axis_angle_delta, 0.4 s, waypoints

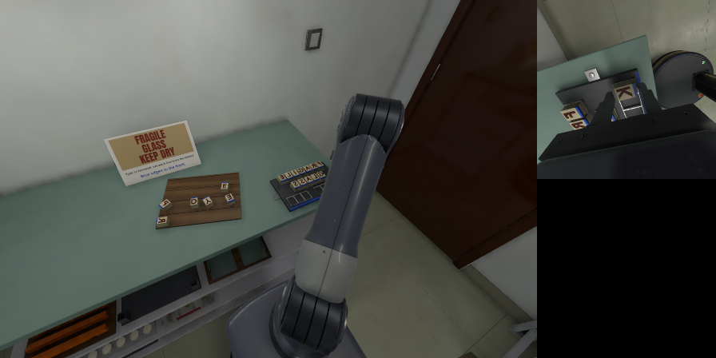R 412 -405 896, 0 -1 -100, -100 0 0, 46. Base. Head -26 47. Camera 13 116 1522, 61 -30 -73, -45 -90 0

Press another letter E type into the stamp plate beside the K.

position: 1.4 4.9 3.3; rotation: -0.09 -0.13 0.99 0.5
base: 0.0 0.0 0.0
head: 0.2 0.0
